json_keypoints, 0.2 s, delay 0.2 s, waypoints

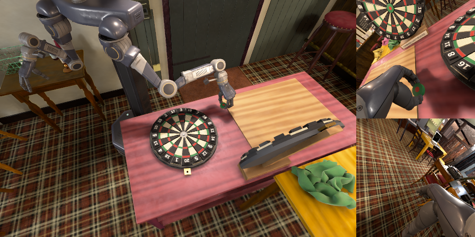R 334 -266 184, 0 0 -100, 100 0 0, 96, tips 15 -12 123, 21 106 124, 4 106 125, -13 107 122, -28 104 102. L -137 710 61, 0 0 -100, -40 -92 0, 29, tips 15 -24 124, 24 -68 126, 6 -69 125, -9 -40 58, -21 -40 53. Base. Camera 579 832 887, -49 -31 -82, -50 87 -3
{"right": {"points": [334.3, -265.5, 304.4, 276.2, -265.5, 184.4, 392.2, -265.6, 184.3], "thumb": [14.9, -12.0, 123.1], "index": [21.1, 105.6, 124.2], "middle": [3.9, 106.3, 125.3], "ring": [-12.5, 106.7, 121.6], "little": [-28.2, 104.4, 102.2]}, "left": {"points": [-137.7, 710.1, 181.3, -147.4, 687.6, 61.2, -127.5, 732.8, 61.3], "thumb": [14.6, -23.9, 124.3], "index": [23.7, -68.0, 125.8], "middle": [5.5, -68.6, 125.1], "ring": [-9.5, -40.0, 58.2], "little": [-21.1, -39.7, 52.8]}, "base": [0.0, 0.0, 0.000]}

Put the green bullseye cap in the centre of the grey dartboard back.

{"right": {"points": [334.5, -265.9, 304.1, 276.5, -265.7, 184.2, 392.5, -265.8, 184.1]}, "left": {"points": [-78.1, 687.5, 211.3, -86.7, 671.3, 91.4, -69.0, 702.2, 91.2], "thumb": [16.8, -48.0, 117.5], "index": [21.8, -54.6, 122.5], "middle": [5.4, -57.2, 121.0], "ring": [-9.5, -41.0, 56.6], "little": [-21.0, -40.7, 51.2]}, "base": [-0.2, 0.1, 0.000]}
